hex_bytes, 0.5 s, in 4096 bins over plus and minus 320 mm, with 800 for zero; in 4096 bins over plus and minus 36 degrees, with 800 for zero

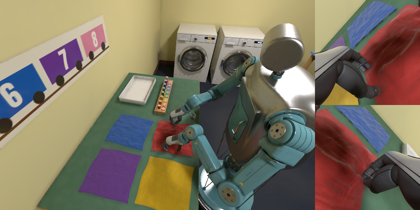R 128 798 715, 6 100 -1, -98 6 20, 0, tips 15 50 120, 22 51 123, 4 49 122. L 93 796 518, 5 100 -1, 98 -5 -20, 51, tips 15 -14 124, 21 -80 126, 4 -80 125. Base. Camera 818, 0 66 75, 100 -1 0

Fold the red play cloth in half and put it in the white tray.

8008008007F980B80080E7E86AE86180991D8417FA8D98208008008008008008007A1800800800800800800800800800800800800
